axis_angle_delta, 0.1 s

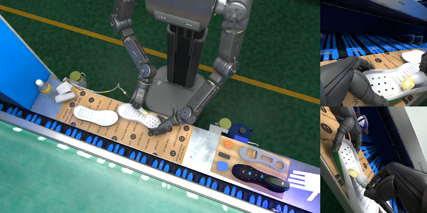R 398 -109 64, 29 -27 -92, 95 20 25, 9, tips 17 26 105, 17 50 105, 2 45 105, -10 40 101, -23 42 92. L 449 3 26, -14 -75 -65, -98 18 -1, 70, tips 13 3 104, 18 -79 105, 4 -81 105, -10 -81 102, -23 -79 90. Base. Camera 781 188 1252, -33 -14 -93, -34 94 -2

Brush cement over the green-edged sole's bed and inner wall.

right position: -0.5 -2.1 0.2; rotation: -0.97 0.21 0.11 2.1; gripper: 0.0; thumb: -1.0 2.1 -0.9; index: 0.0 -1.4 -0.5; middle: 0.1 -0.6 -0.3; ring: 0.1 -0.2 -0.1; little: 0.1 0.0 -0.1
left position: 0.1 0.0 0.0; rotation: -0.43 0.90 0.08 0.3; gripper: 5.5; thumb: 0.0 -1.2 0.1; index: 0.0 0.4 0.1; middle: 0.0 0.3 0.0; ring: 0.0 0.2 0.0; little: -0.3 0.1 0.0
base: 0.0 0.0 0.0
